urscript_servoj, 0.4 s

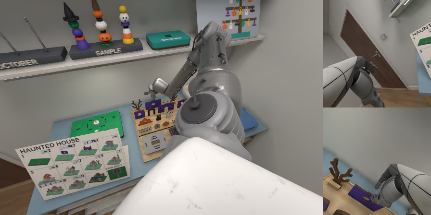R joints 59 90 -117 102 3 -36 135, 516 -620 937, 6 -5 -100, 78 -62 8, 8, tips 16 33 135, 17 67 135, 7 47 80, -11 43 71. L joints -10 52 -20 133 -7 -50 57, 520 353 1042, 46 0 -89, -89 1 -46, 104, tips 9 10 133, 25 -112 135, 6 -113 135, -11 -113 131. Torso joints 871. Base. Head -58 47. Camera 95 -69 1569, 36 -58 -73, -85 -53 0
servoj([1.0227, 1.5791, -2.0421, 1.7742, 0.0603, -0.6337, 2.3544]) # right
rq_move(236) # right
set_thumb([0.016, 0.033, 0.135]) # right
set_index([0.017, 0.067, 0.135]) # right
set_middle([0.007, 0.047, 0.080]) # right
set_ring([-0.011, 0.043, 0.071]) # right
servoj([-0.1795, 0.9055, -0.3428, 2.3126, -0.1266, -0.8698, 0.9991]) # left
rq_move(0) # left
set_thumb([0.009, 0.010, 0.133]) # left
set_index([0.025, -0.112, 0.135]) # left
set_middle([0.006, -0.113, 0.135]) # left
set_ring([-0.011, -0.113, 0.131]) # left
set_torso([0.871])
set_base([0.000, 0.000, 0.0000])
set_head([-1.0138, 0.8207])

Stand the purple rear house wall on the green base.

servoj([1.0429, 1.5658, -2.0792, 1.7600, 0.0479, -0.6251, 2.3818]) # right
set_thumb([0.015, 0.034, 0.135]) # right
set_index([0.016, 0.068, 0.135]) # right
set_middle([0.007, 0.047, 0.079]) # right
servoj([-0.1787, 0.9071, -0.3422, 2.3138, -0.1244, -0.8708, 0.9994]) # left
set_base([0.000, 0.000, -0.0003])
